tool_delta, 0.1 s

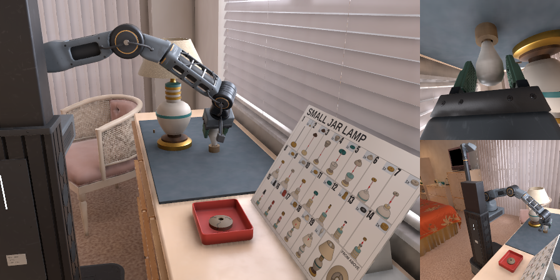R 17 416 1286, -16 82 55, -96 -1 -27, 56. Base. Camera 498, 0 33 94, 100 0 0

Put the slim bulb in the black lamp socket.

R500500500500500500486
